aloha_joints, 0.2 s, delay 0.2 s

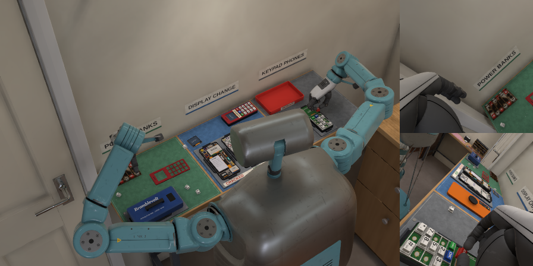R joints 93 76 -96 60 135 -87 -99, 426 -512 51, -3 7 -100, 19 98 6, 2, tips 18 34 106, 18 58 108, 6 44 63. L joints 121 69 -67 123 91 -101 52, 413 299 324, 0 0 -100, -100 0 0, 96, tips 15 12 123, 21 -106 124, 4 -106 125. Torso joints 283. Base. Camera -590 612 1551, 58 -33 -74, -53 -84 -4
[2.110, 1.210, -1.165, 2.141, 1.587, -1.761, 0.915, 1.00, 0.015, 0.012, 0.123, 0.021, -0.106, 0.124, 0.004, -0.106, 0.125, 1.617, 1.324, -1.676, 1.048, 2.350, -1.524, -1.735, 0.02, 0.018, 0.034, 0.106, 0.018, 0.058, 0.108, 0.006, 0.044, 0.063, 0.283, 0.000, 0.000, 0.000]

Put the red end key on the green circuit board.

[2.110, 1.210, -1.165, 2.142, 1.587, -1.760, 0.915, 1.00, 0.015, 0.012, 0.123, 0.021, -0.106, 0.124, 0.004, -0.106, 0.125, 1.587, 1.195, -1.670, 0.829, 2.321, -1.686, -1.940, 0.00, 0.018, 0.039, 0.104, 0.019, 0.053, 0.106, 0.006, 0.044, 0.063, 0.283, 0.000, 0.000, 0.000]
